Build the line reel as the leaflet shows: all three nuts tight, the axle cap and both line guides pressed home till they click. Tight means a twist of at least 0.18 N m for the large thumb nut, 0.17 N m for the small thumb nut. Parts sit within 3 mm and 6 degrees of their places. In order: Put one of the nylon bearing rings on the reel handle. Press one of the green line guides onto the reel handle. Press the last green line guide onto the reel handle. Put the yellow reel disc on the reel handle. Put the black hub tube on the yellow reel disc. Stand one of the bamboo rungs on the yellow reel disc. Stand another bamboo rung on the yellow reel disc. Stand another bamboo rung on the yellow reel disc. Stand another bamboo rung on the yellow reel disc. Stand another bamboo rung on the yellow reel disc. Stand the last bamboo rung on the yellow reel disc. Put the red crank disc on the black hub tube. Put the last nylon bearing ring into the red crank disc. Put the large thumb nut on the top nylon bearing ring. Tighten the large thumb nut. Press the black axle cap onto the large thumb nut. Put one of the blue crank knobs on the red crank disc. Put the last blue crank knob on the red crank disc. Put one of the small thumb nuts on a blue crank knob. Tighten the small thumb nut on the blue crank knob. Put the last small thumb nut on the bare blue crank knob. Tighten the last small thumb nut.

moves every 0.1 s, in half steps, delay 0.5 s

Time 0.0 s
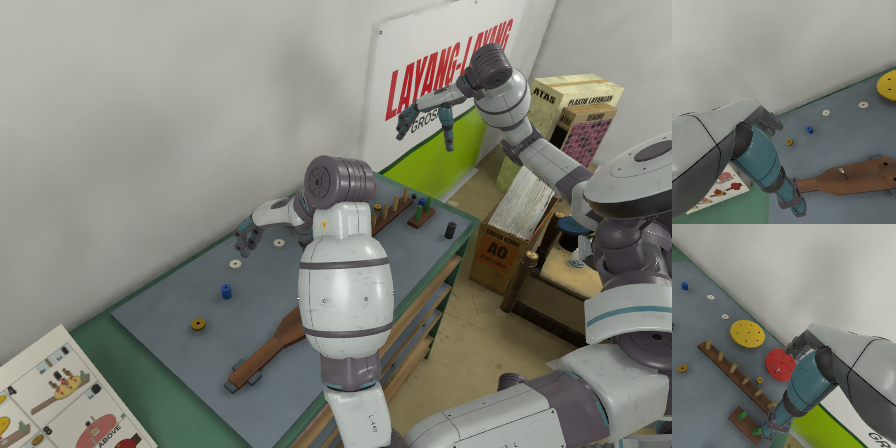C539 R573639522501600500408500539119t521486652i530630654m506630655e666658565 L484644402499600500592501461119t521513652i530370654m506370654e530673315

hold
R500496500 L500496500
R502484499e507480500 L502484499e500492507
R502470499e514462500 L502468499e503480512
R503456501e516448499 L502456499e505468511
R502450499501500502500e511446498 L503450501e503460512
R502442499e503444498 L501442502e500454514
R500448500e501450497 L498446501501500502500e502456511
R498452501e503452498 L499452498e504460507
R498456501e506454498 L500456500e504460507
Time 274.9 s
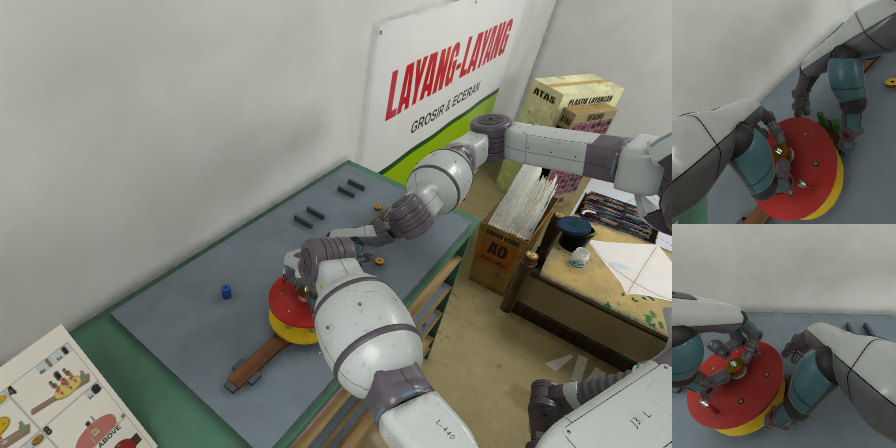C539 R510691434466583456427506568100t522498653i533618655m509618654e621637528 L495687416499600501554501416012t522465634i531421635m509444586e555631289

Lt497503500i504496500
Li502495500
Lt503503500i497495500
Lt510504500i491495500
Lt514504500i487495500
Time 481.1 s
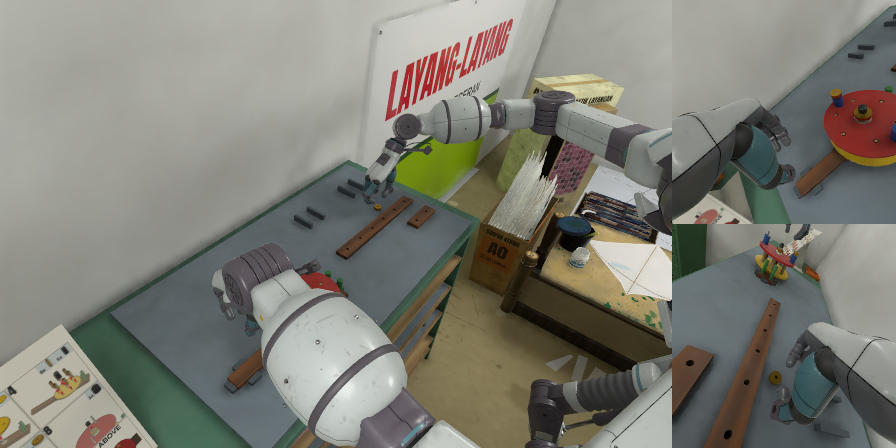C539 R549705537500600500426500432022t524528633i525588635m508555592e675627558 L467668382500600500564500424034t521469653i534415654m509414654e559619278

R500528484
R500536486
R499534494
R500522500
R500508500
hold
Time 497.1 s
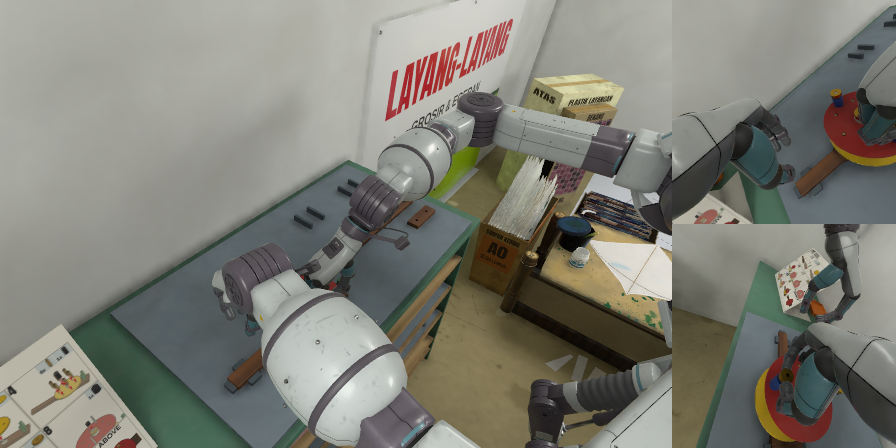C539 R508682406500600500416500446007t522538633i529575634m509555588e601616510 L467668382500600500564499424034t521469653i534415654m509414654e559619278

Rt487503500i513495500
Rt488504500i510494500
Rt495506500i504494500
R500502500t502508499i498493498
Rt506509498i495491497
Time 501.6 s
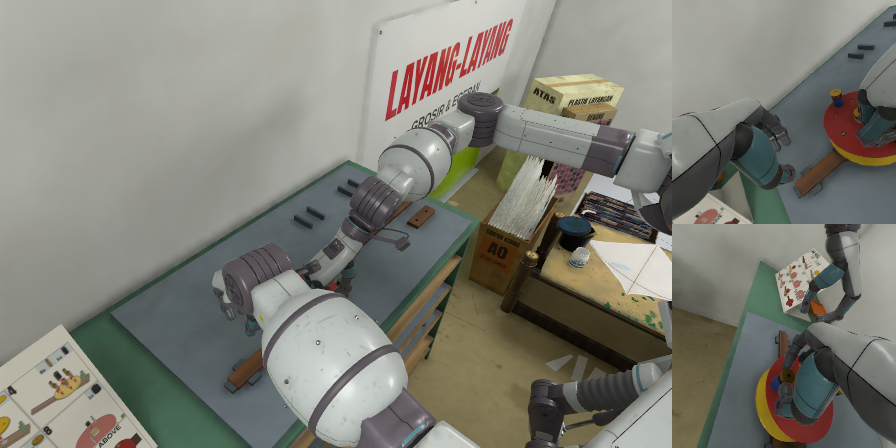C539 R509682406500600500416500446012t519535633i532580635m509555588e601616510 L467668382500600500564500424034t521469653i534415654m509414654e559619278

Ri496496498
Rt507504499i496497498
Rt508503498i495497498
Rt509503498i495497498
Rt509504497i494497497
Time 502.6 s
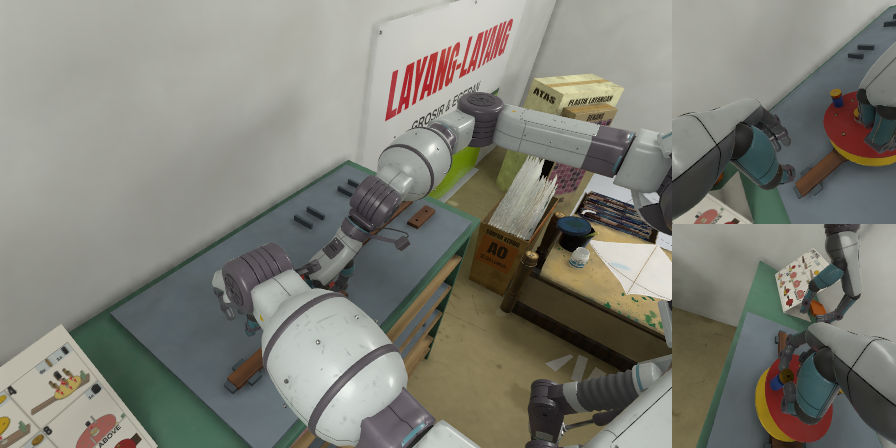C539 R508682406500600500416500446004t516540633i535573635m509555588e601616510 L467668382500600500564499424034t521469653i534415654m509414654e559619278

Rt501497499i500505500
Rt497498499i503503500
Rt491500500i508500500
Rt487503500i512496500
Rt487505500i511494500
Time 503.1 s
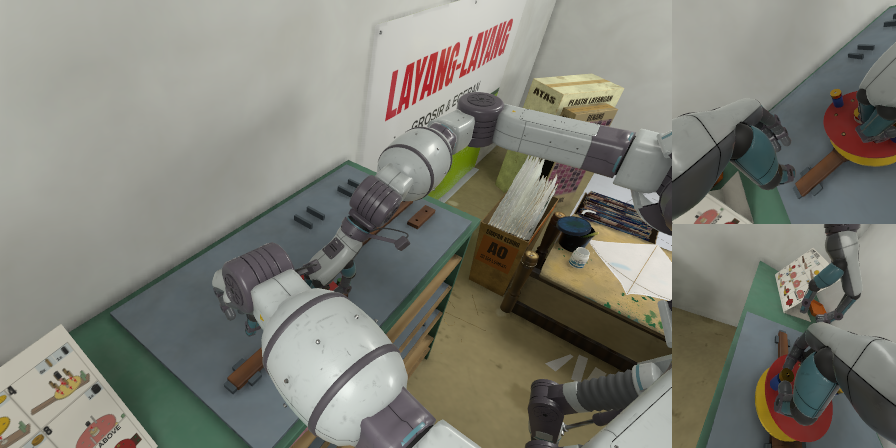C539 R508682406500600500416500446008t523537633i527576635m509555588e601616510 L467668382500600500564499424034t521469653i534415654m509414654e559619278

Rt494506500i506494500
Rt501507499i500493498
Rt506509498i496491497
Rt507507499i495493498
Rt506505499
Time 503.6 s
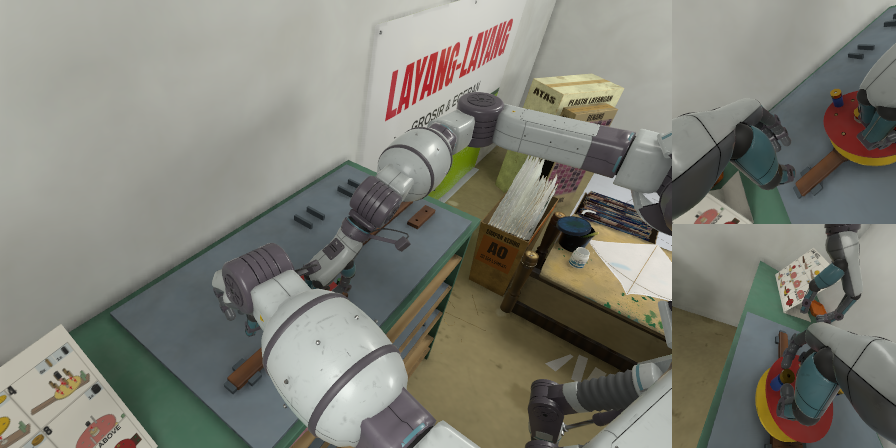C539 R508682406500600500416500446012t516535633i535579635m509555588e601616510 L467668382500600500564500424034t521469653i534415654m509414654e559619278

Rt506504499i496496498
Rt507504498i495496497
Rt508503497i494497497
Rt509504497i494497497
Rt509504497i494497497
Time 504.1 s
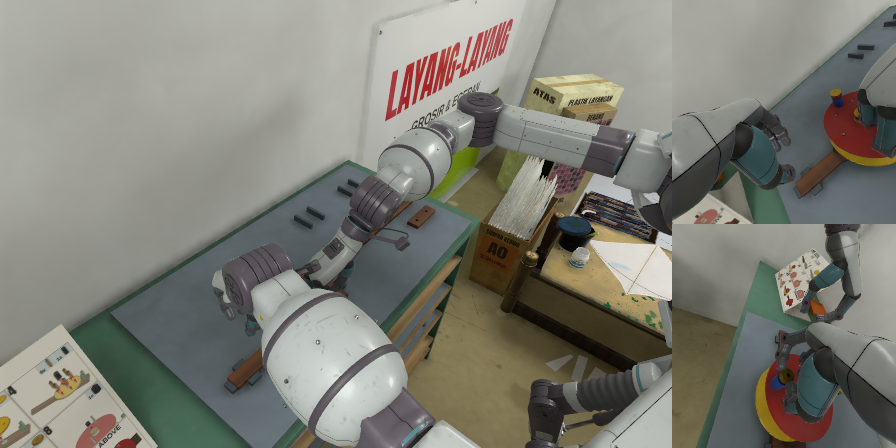C539 R508682406500600500416500446000t512542633i539570634m509555588e601616510 L467668382500600500564499424034t521469653i534415654m509414654e559619278

Rt509505498i495496498
Rt508506498
Rt504499500i497501500
Rt502499499i499503500
Rt502498499i500505500
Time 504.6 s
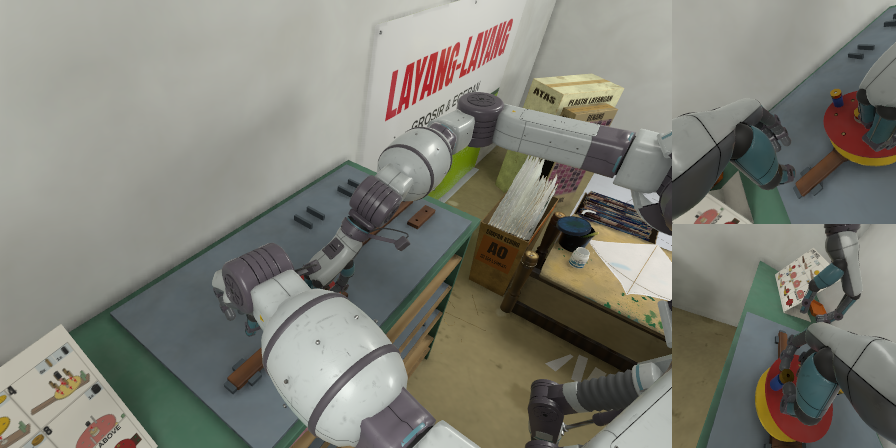C539 R508682406500600500416500446005t517539633i533574634m509555588e601616510 L467668382500600500564499424034t521469653i534415654m509414654e559619278

Rt499498499i502504500
Rt494499500i507501500
Rt488501500i511497500
Rt486504500i512494500
Rt490505500i507494500
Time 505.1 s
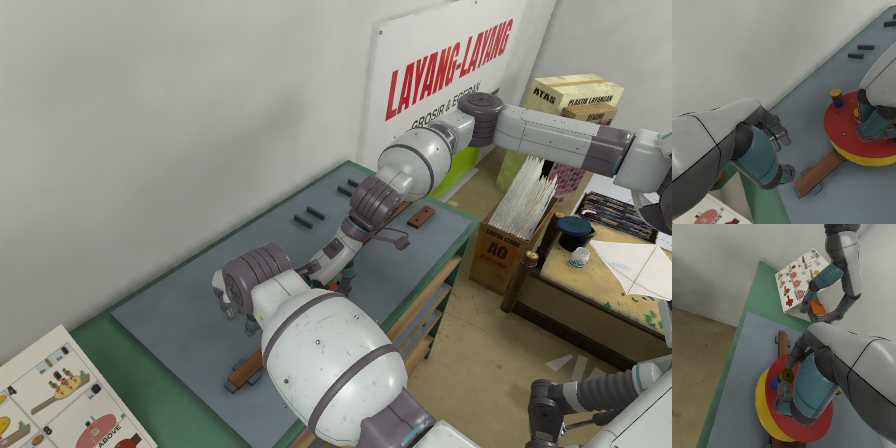C539 R508682406500600500416500446009t524536633i526577635m509555588e601616510 L467668382500600500564499424034t521469653i534415654m509414654e559619278

Rt498507500i502493499
Rt504509499i496492498
Rt507509498i495492497
Rt507505499
Ri496496498
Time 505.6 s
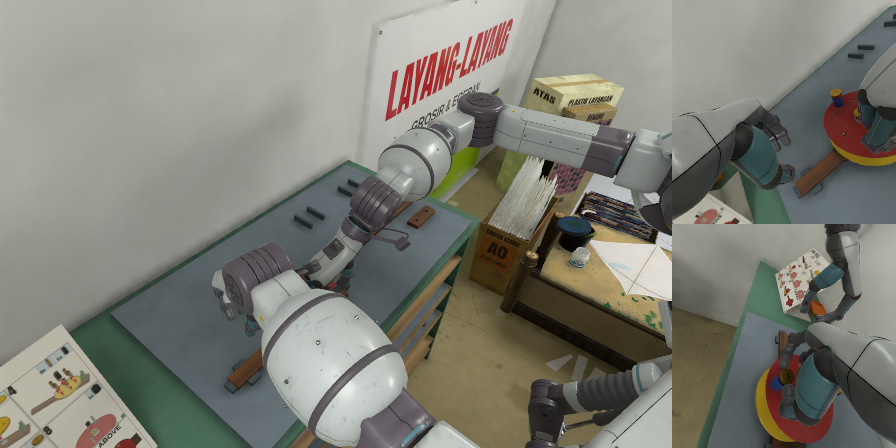C539 R508682406500600500416500446010t513536633i538578635m509555588e601616510 L467668382500600500564500424034t521469653i534415654m509414654e559619278

Rt507504498
Rt508503498i495497498
Rt509504497i495497497
Rt509504497i494497497
Rt509505497i494496497
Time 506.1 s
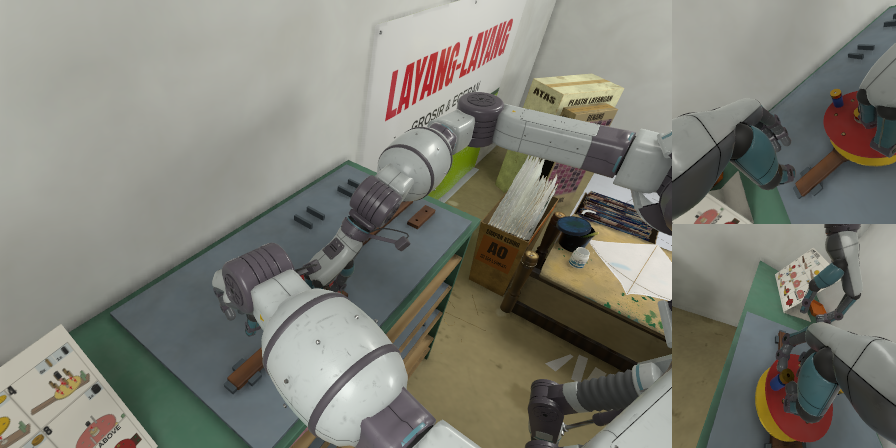C539 R508682406500600500416500446000t512543633i538571634m509555588e601616510 L467668382500600500564500424034t521469653i534415654m509414654e559619278

Rt508506497i495495497
Rt507506497
Rt503499500i498502500
Rt502498499i500505500
Rt501498499
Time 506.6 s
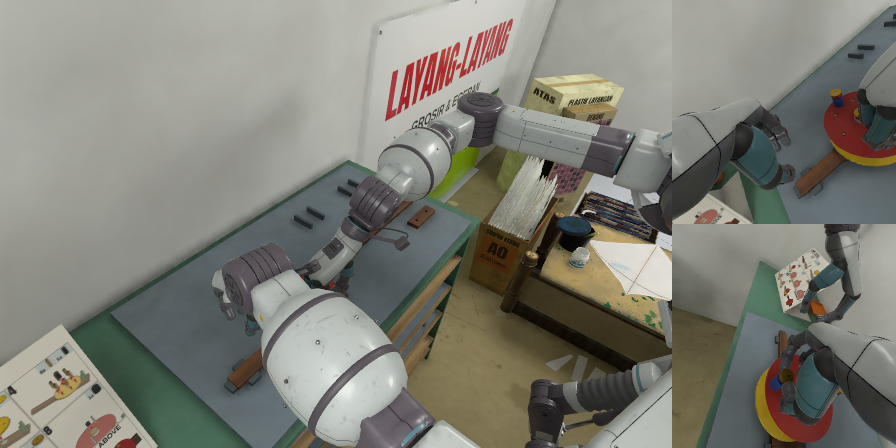C539 R508682406500600500416500446005t518539633i533574635m509555588e601616510 L467668382500600500564499424034t521469653i534415654m509414654e559619278

Rt497499500i505502500
Rt490500500i509499500
Rt486503500i512495500
Rt488504500i510495500
Rt495506499i504494499
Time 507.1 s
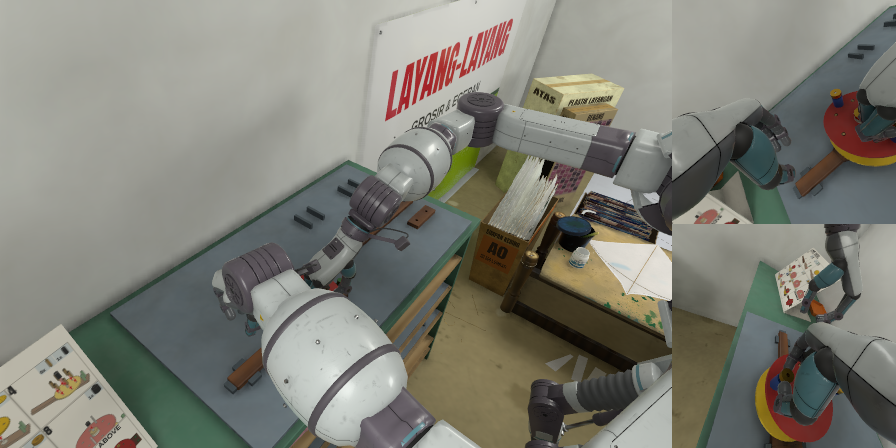C539 R508682406500600500416500446010t524536633i527578635m509555588e601616510 L467668382500600500564499424034t521469653i534415654m509414654e559619278

Rt502508499i499493498
Rt506509498i495491497
Rt506506499
Rt506505499i496496499
Rt506504499i496496498
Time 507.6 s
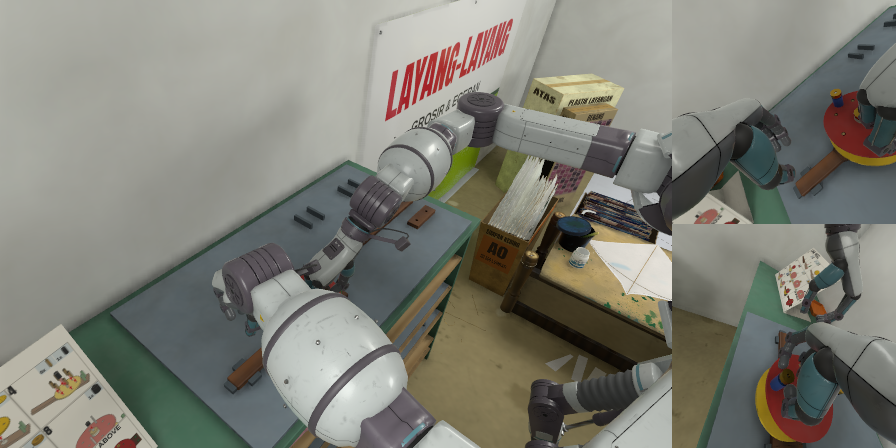C539 R508682406500600500416500446008t511537633i539576635m509555588e601616510 L467668382500600500564500424034t521469653i534415654m509414654e559619278

Rt507503498i495497498
Rt509503498i495497498
Rt509504497i494497497
Rt509505497i494496497
Rt509506497i495496497
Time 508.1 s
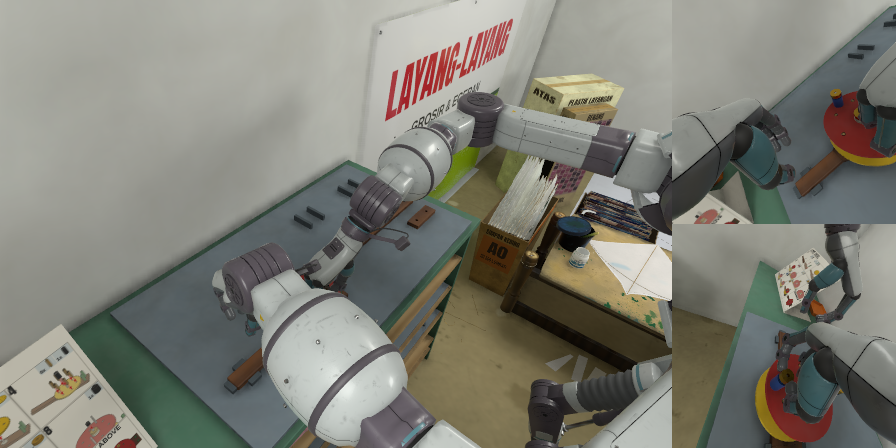C539 R508682406500600500416500446000t512542633i538571634m509555588e601616510 L467668382500600500564500424034t521469653i534415654m509414654e559619278

Ri497495498
Rt504499500i498501500
Rt502498500i499503500
Rt502497500i500505500
Rt499498499i503503500
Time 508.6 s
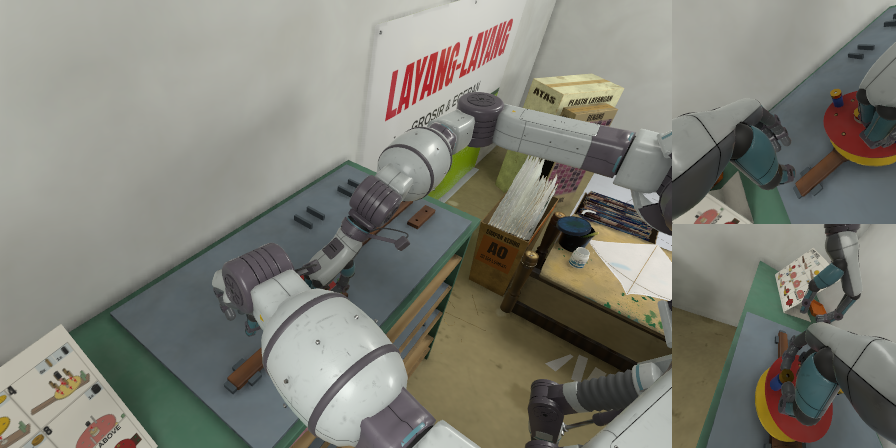C539 R508682406500600500416500446006t519538633i531575635m509555588e601616510 L467668382500600500564499424034t521469653i534415654m509414654e559619278

Rt493500500i508501500
Rt487502500i511497500
Rt486505500i511494500
Rt492505499
Rt499507499i501493499
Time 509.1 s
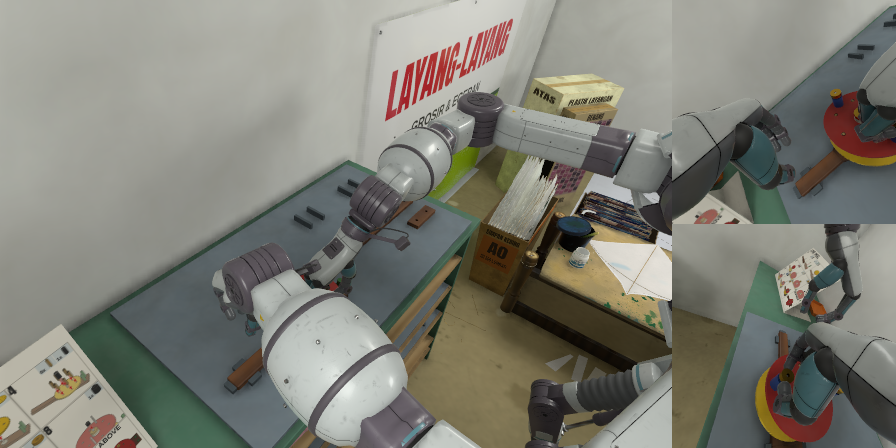C539 R509682406500600500416500446011t524535633i527579635m509555588e601616510 L467668382500600500564499424034t521469653i534415654m509414654e559619278

Rt505508499i496492498
Rt506509498i495491497
Rt506505499i496495498
Rt506504499i496496498
Rt507503498i495497497
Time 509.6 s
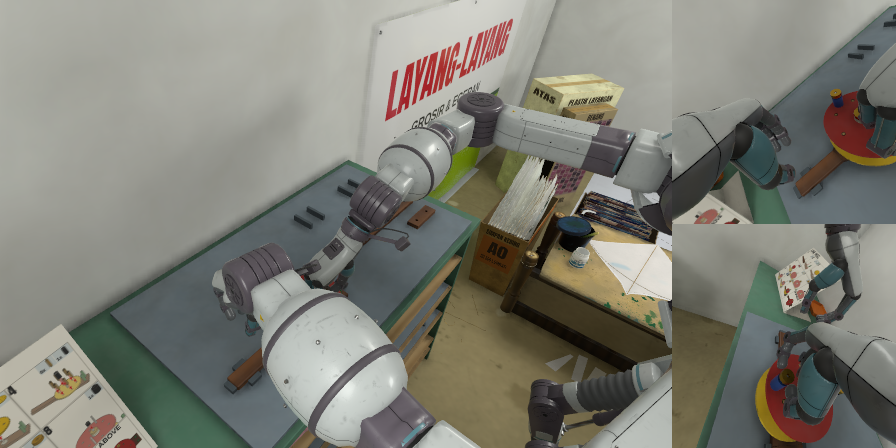C539 R508682406500600500416500446006t510538633i541575635m509555588e601616510 L467668382500600500564500424034t521469653i534415654m509414654e559619278

Rt508503498i495497497
Rt509504497i494497497
Rt509504498i494496498
Rt509505497i495496497
Rt508506497i496495497
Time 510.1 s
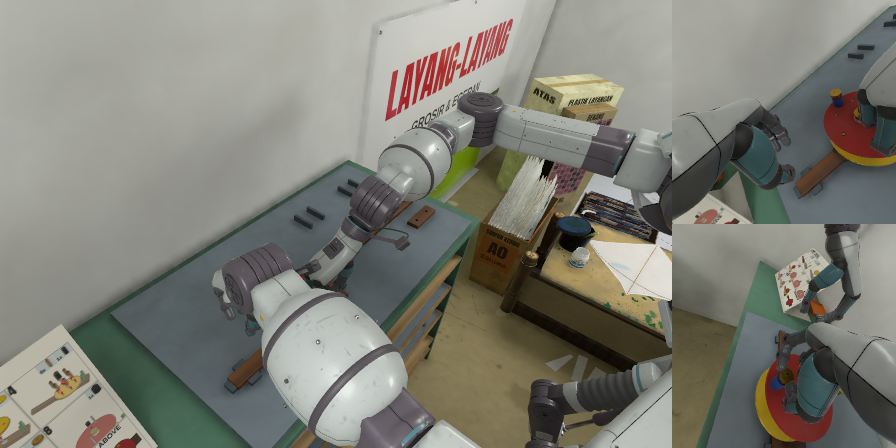C539 R508682406500600500416500446000t512542633i538571635m509555588e601616510 L467668382500600500564500424034t521469653i534415654m509414654e559619278

Rt507506497
Rt503499500i499502500
Rt502497500i500505500
Rt500497500i502505500
Rt495499500i505502500
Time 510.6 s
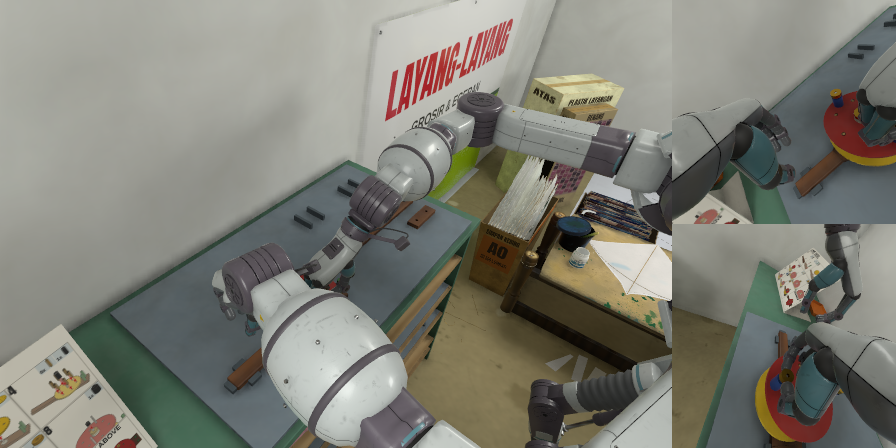C539 R508682406500600500416500446007t520538633i530575635m509555588e601616510 L467668382500600500564499424034t521469653i534415654m509414654e559619278

Rt489501500i510498500
Rt486504500i512495500
Rt490505500i509494500
Rt496506499i503493499
Rt503508499i498492498
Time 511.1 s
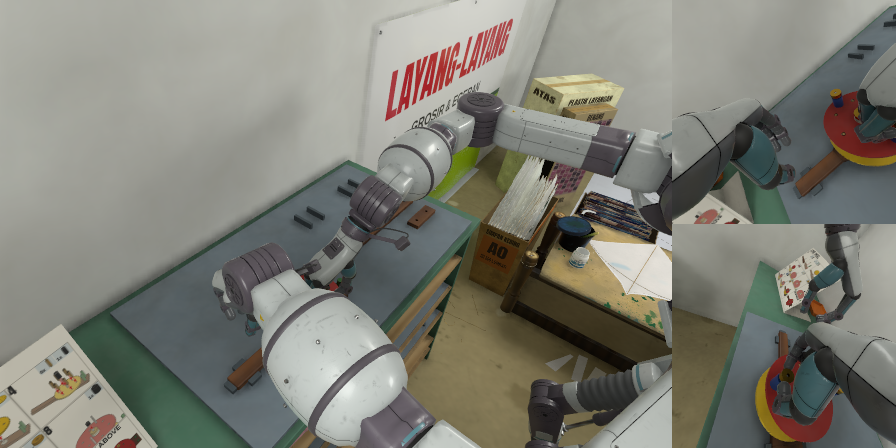C539 R509682406500600500416500446012t524535633i527580635m509555588e601616510 L467668382500600500564499424034t521469653i534415654m509414654e559619278

Rt506509498i495491497
Rt506506499i495494498
Rt506505498i496496498
Rt506504498i495496498
Rt507503498i495497498
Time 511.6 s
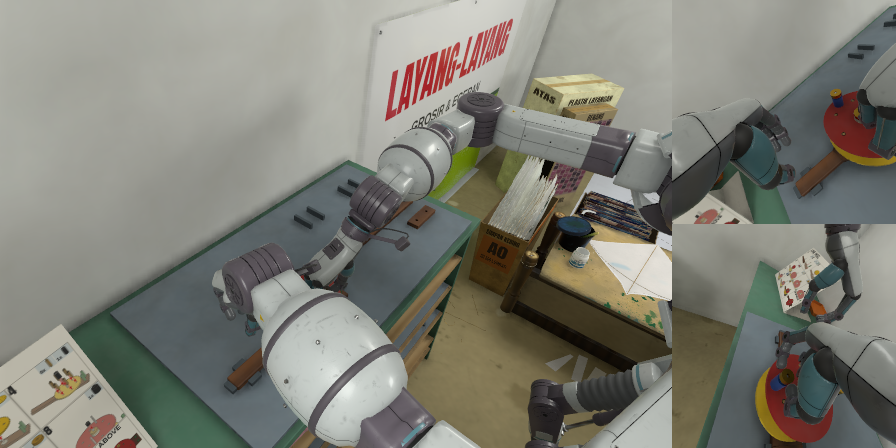C539 R508682406500600500416500446005t510539633i541574635m509555588e601616510 L467668382500600500564500424034t521469653i534415654m509414654e559619278

Rt509503498i495497498
Rt510504497i495497497
Rt510505497i495496497
Rt508506497i495496497
Rt507506497
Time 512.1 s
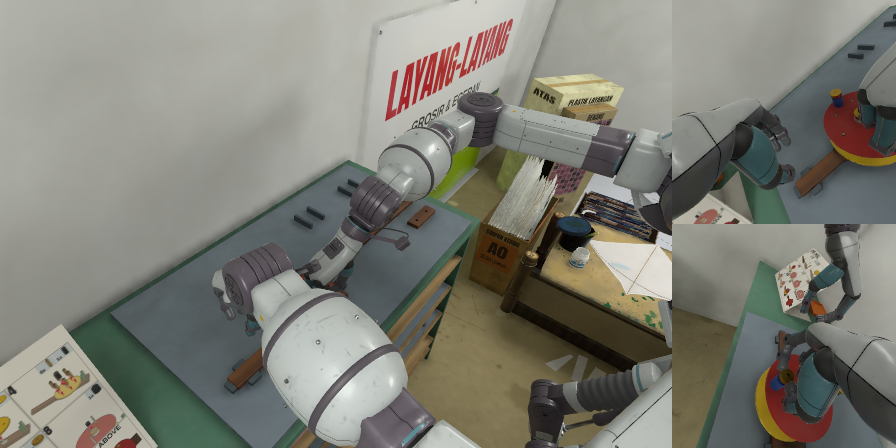C539 R508682406500600500416500446001t513542633i537571634m509555588e601616510 L467668382500600500564500424034t521469653i534415654m509414654e559619278

Rt503499500i498501500
Rt502498499i499504500
Rt501497500i500505500
Rt497499500i503503500
Rt492500500i509500500
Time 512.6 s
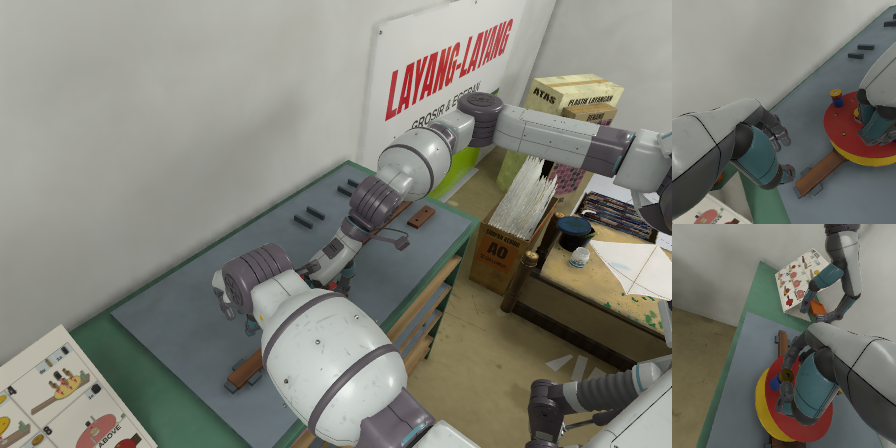C539 R508682406500600500416500446007t521538633i529575635m509555588e601616510 L467668382500600500564499424034t521469653i534415654m509414654e559619278

Rt487503500i512496500
Rt487504500i511494500
Rt493506499i505494499
Rt500507499i499493499
Rt505509498i495491497
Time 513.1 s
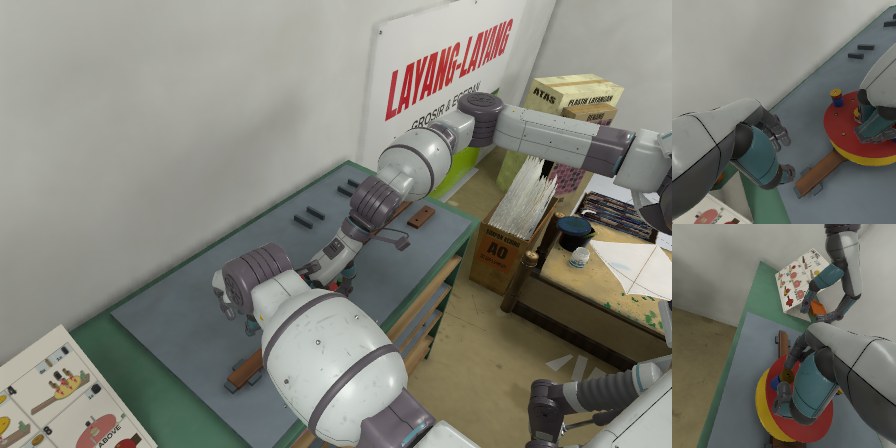C539 R509682406500600500416500446013t524535633i528580635m509555588e601616510 L467668382500600500564500424034t521469653i534415654m509414654e559619278

Rt507507499
Rt506505499
Rt506504499i496496498
Rt507503498i495497498
Rt508503498i494497498
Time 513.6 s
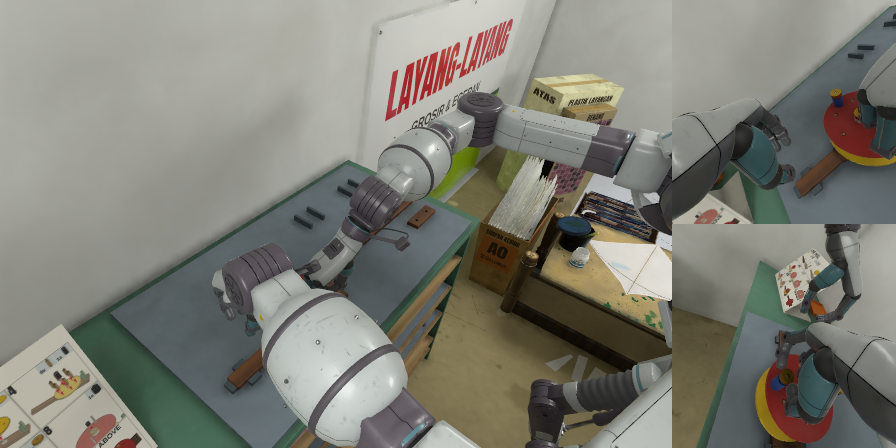C539 R508682406500600500416500446003t510541632i540573634m509555588e601616510 L467668382500600500564500424034t521469653i534415654m509414654e559619278

Rt509503497i494497497
Rt510504497i495496497
Rt509505497i495496497
Rt508506498
Rt504499500i497501500
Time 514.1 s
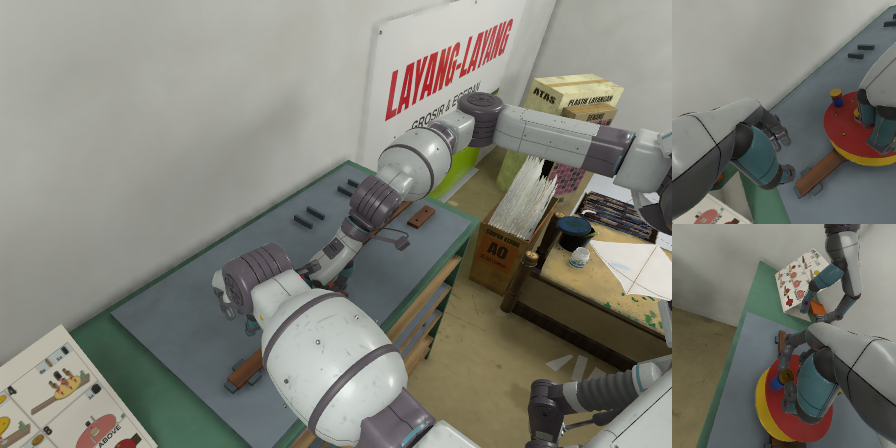C539 R508682406500600500416500446002t514541633i536572635m509555588e601616510 L467668382500600500564500424034t521469653i534415654m509414654e559619278

Rt503498500i499503500
Rt502498499i500505500
Rt499498499i502503500
Rt493500500i506501500
Rt488501500i511497500
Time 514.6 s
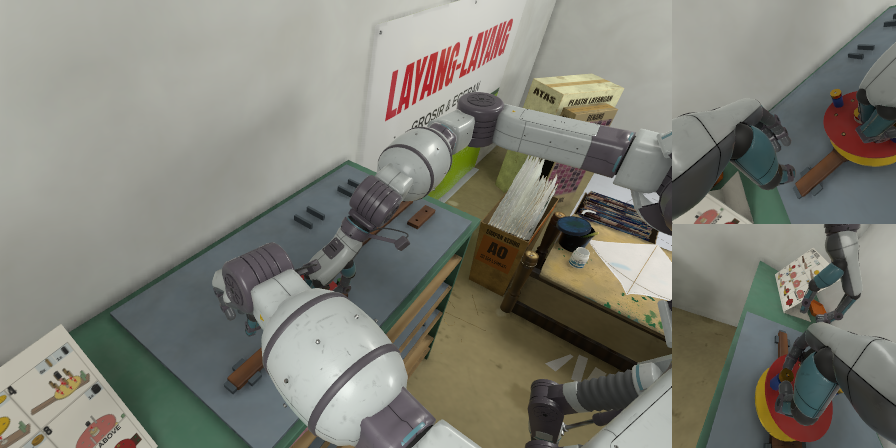C539 R508682406500600500416500446008t523537633i527576635m509555588e601616510 L467668382500600500564499424034t521469653i534415654m509414654e559619278

Rt486504500i512495500
Rt491505500i508494500
Rt498507500i502493499
R500502500t504508499i496492498
Rt506509498i494492497
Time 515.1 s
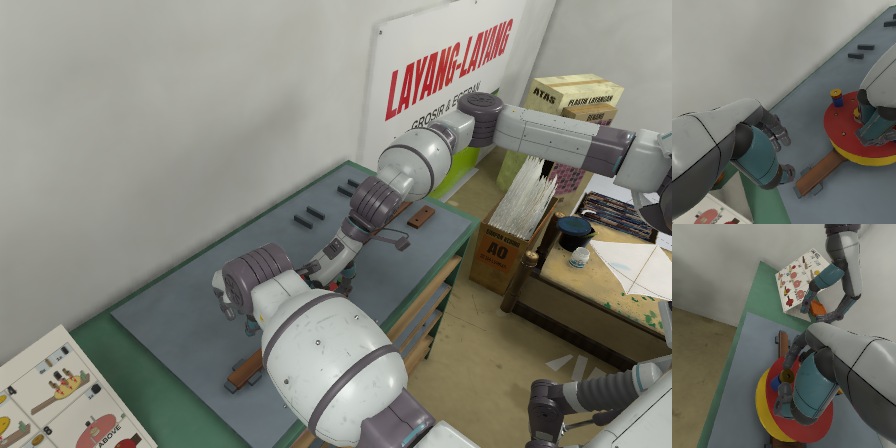C539 R509682406500600500416500446012t520535633i531580635m509555588e601616510 L467668382500600500564500424034t521469653i534415654m509414654e559619278

Rt506505499
Rt506504499
Rt507503498i496496498
Rt508503498i495497498
Rt509503498i494497498
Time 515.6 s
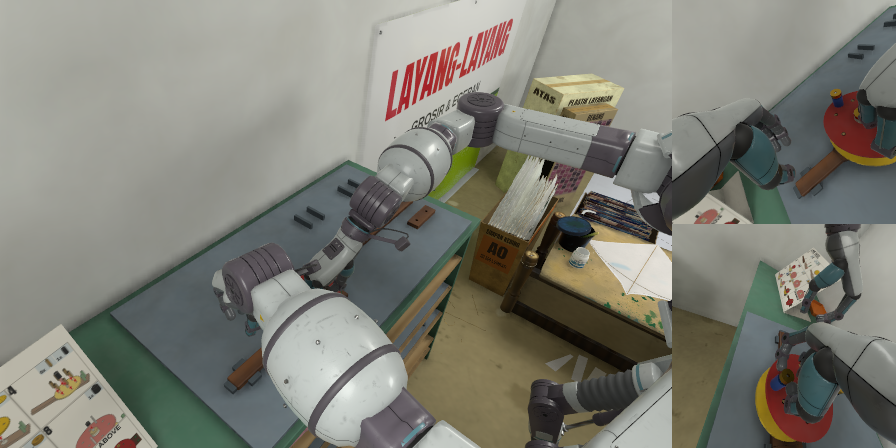C539 R508682406500600500416500446000t511542633i539571634m509555588e601616510 L467668382500600500564500424034t521469653i534415654m509414654e559619278

Rt510504497i495497497
Rt509505497i495496497
Rt508506497i496495497
Rt507506498
Rt503499500i498502500
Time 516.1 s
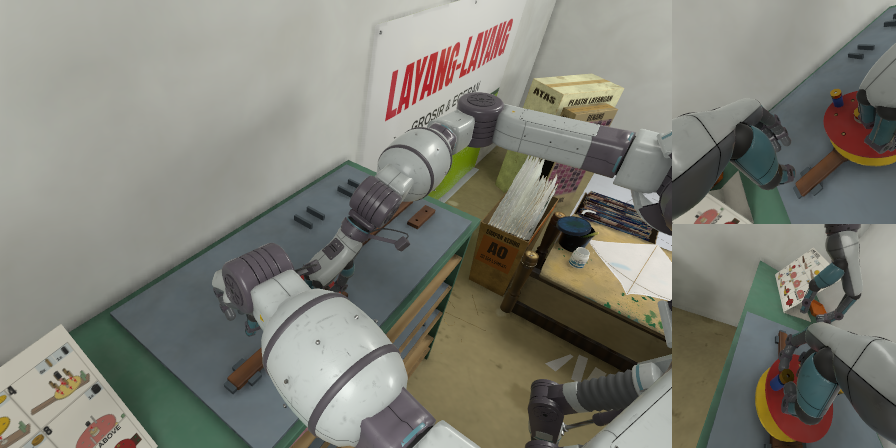C539 R508682406500600500416500446004t515540633i535573635m509555588e601616510 L467668382500600500564499424034t521469653i534415654m509414654e559619278

Rt502498499i500505500
Rt501498499
Rt496499500i504502500
Rt490500500i509499500
Rt486503500i512495500
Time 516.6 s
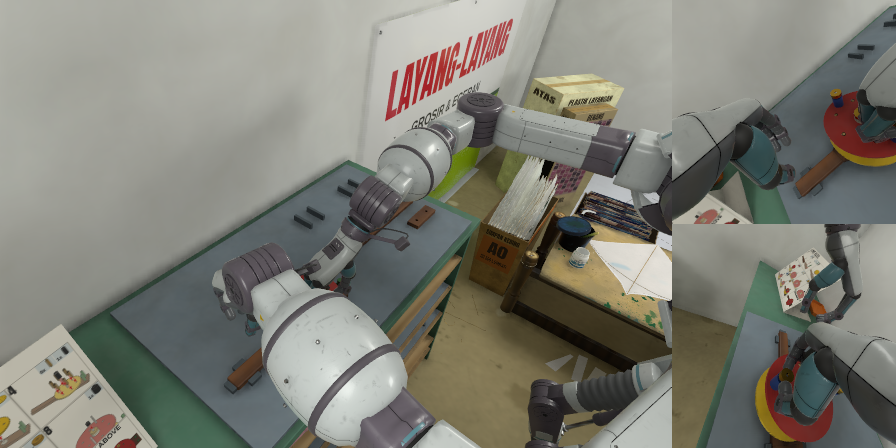C539 R508682406500600500416500446008t523537633i527575634m509555588e601616510 L467668382500600500564499424034t521469653i534415654m509414654e559619278

Rt488504500i510495500
Rt495506500i504494500
Rt502508499i499493498
Rt506509498i495491497
Rt507506499
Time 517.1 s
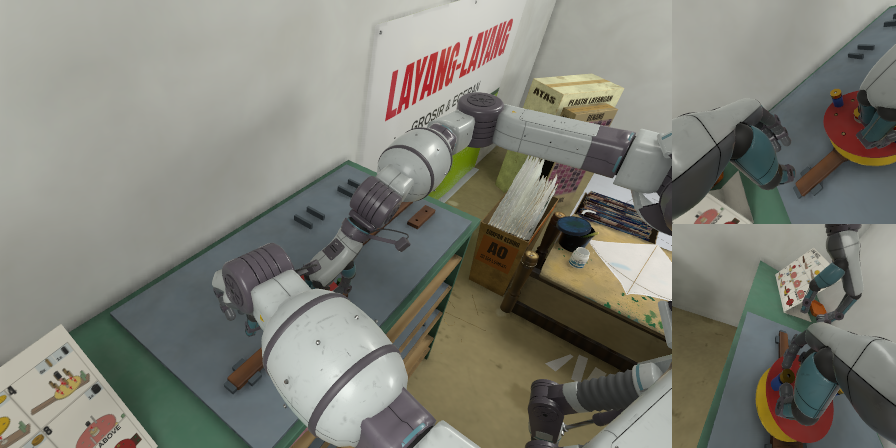C539 R509682406500600500416500446012t518535633i533579635m509555588e601616510 L467668382500600500564500424034t521469653i534415654m509414654e559619278

hold
Rt506504498i496496498
Rt507504498i495497498
Rt508503498i494497498
Rt509504497i494497497
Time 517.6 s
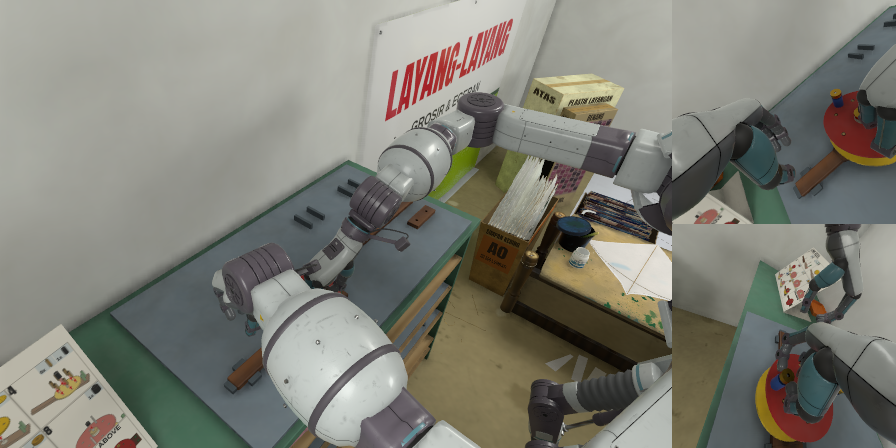C539 R508682406500600500416500446000t512542633i538571634m509555588e601616510 L467668382500600500564500424034t521469653i534415654m509414654e559619278

Rt510505497i495496497
Rt509505497i495496497
Rt508506497
Rt504499500i498501500
Rt502498499i499503500
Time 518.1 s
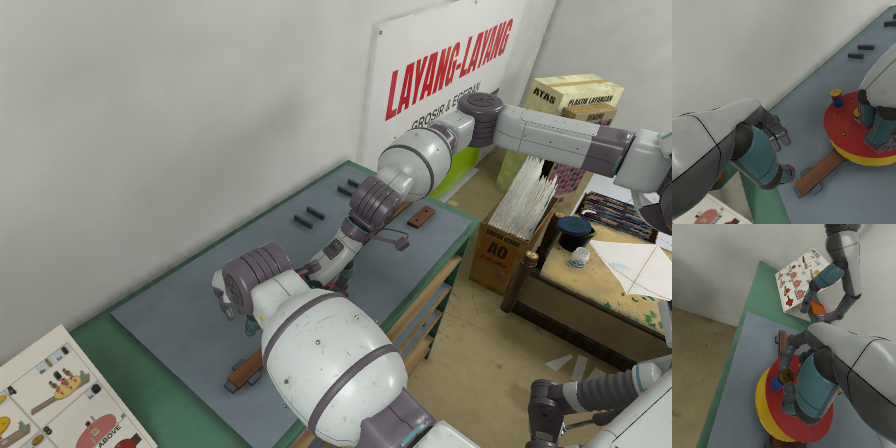C539 R508682406500600500416500446004t516540633i534573635m509555588e601616510 L467668382500600500564500424034t521469653i534415654m509414654e559619278

Rt501497499i500505500
Rt498498499i503503499
Rt493500500i508501500
Rt488502500i512497500
Rt487505500i511494500
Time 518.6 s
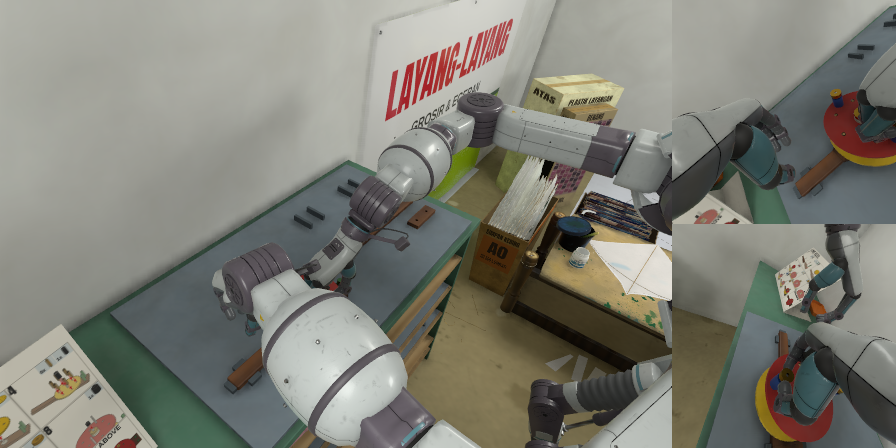C539 R508682406500600500416500446009t524537633i527577635m509555588e601616510 L467668382500600500564499424034t521469653i534415654m509414654e559619278

Rt492506500i506494500
Rt499507500i500493499
Rt504508499i496492498
Rt506508498i495492497
Rt506505499
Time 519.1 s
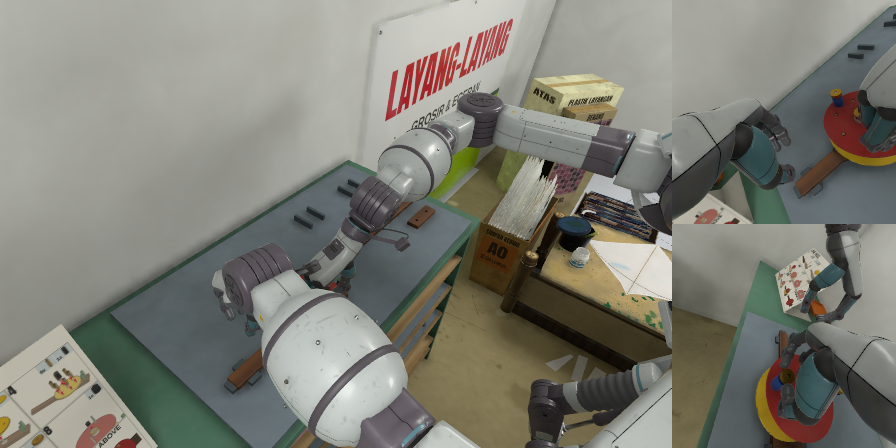C539 R509682406500600500416500446011t515535633i537579635m509555588e601616510 L467668382500600500564500424034t521469653i534415654m509414654e559619278

Ri496496498
Rt507504498i496497498
Rt508503498i495497498
Rt509503498i494497498
Rt510504497i494497497
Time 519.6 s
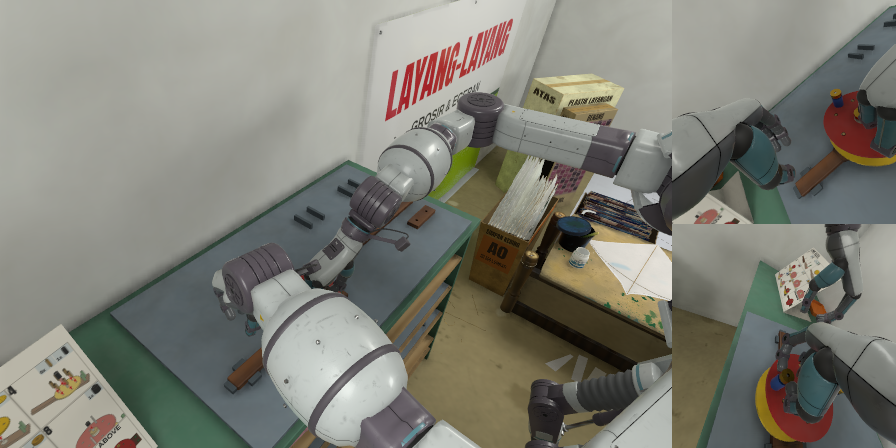C539 R508682406500600500416500446000t512543633i538571634m509555588e601616510 L467668382500600500564500424034t521469653i534415654m509414654e559619278

Rt509505497i494496497
Rt508506497
Rt507507497i498495498
Rt503499499i499502500
Rt502498499i500505500
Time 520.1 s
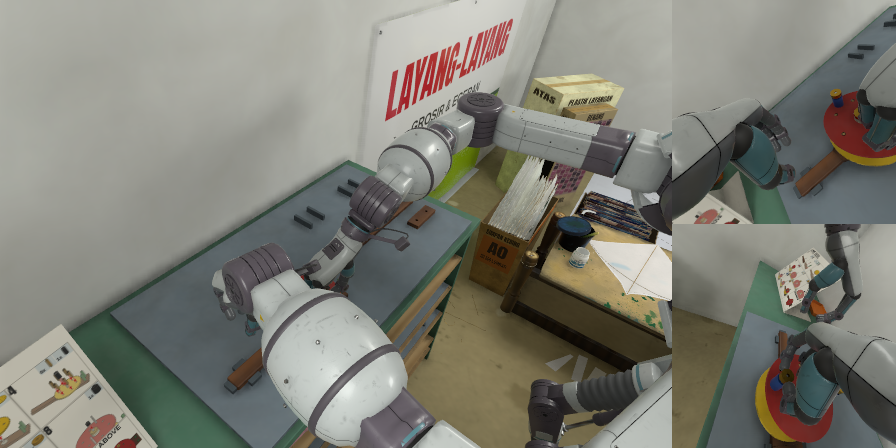C539 R508682406500600500416500446005t517539633i533574635m509555588e601616510 L467668382500600500564499424034t521469653i534415654m509414654e559619278

Rt499498500i501505500
Rt494499500i505502500
Rt489501500i510498500
Rt486503500i512495500
Rt490505500i509494500
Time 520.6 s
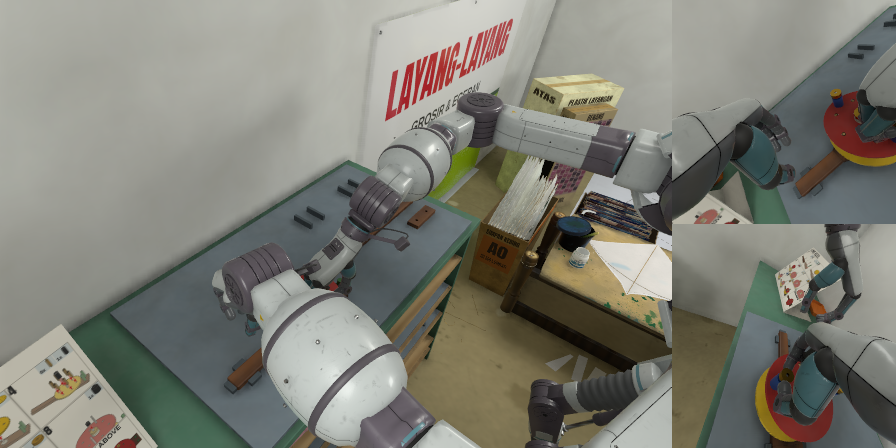C539 R508682406500600500416500446009t524536633i527577635m509555588e601616510 L467668382500600500564499424034t521469653i534415654m509414654e559619278

Rt496506499i503494499
Rt503508499i497492498
Rt506509498i495491497
Rt507506499i496494498
Ri496496498
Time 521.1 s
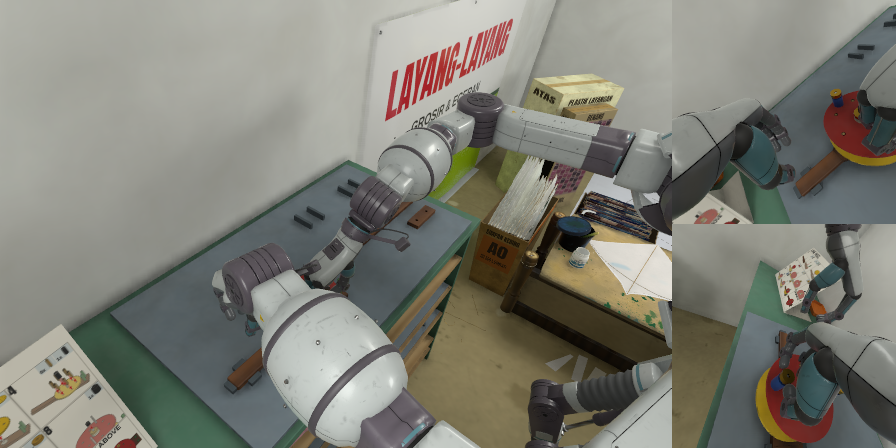C539 R509682406500600500416500446009t512537633i539577635m509555588e601616510 L467668382500600500564500424034t521469653i534415654m509414654e559619278

Rt507504499
Rt507503498i495497498
Rt509503498i495497498
Rt509504497i494497497
Rt510505497i495496497
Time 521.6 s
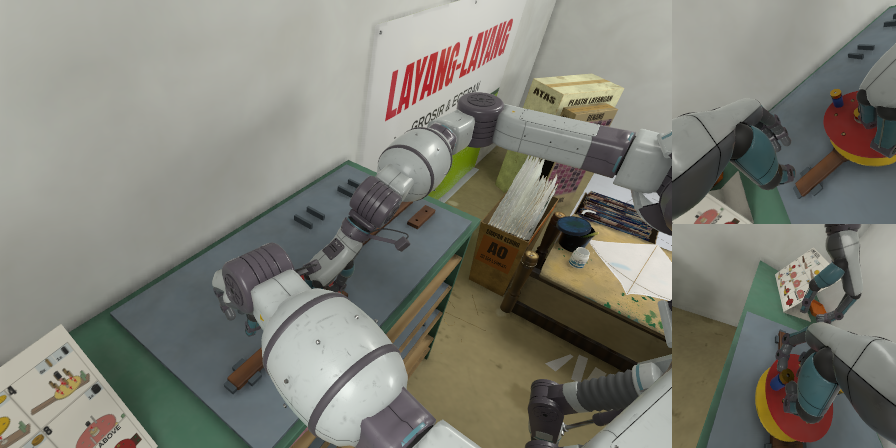C539 R508682406500600500416500446000t512542633i538571634m509555588e601616510 L467668382500600500564500424034t521469653i534415654m509414654e559619278

Rt509506497i495496497
Rt508506497
Rt503499500i497501500
Rt502498499i499504500
Rt501497499i500505500
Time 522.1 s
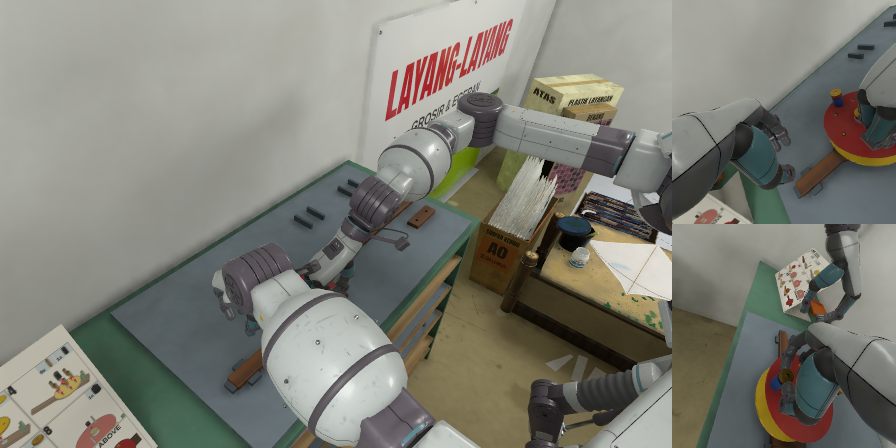C539 R508682406500600500416500446006t518538633i532574635m509555588e601616510 L467668382500600500564499424034t521469653i534415654m509414654e559619278

Rt497498500i504503500
Rt491500500i509500500
Rt486503500i512496500
Rt488505500i511494500
Rt494506500i505494500
